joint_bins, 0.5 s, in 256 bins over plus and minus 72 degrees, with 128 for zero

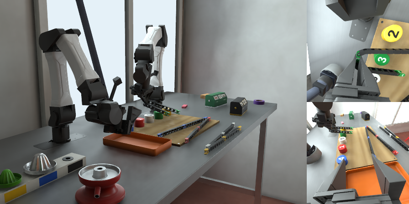R joints -1 -6 149 31 21 89, 261 -128 105, 5 93 -36, 99 -1 13, 75. L joints 67 -8 124 77 79 -19, 95 169 76, -26 13 -96, 96 10 -25, 9. Camera 1040 -1027 388, -59 78 -20, 80 60 1

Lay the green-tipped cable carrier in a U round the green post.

128 128 128 128 128 128 255 128 128 128 128 128 128 0
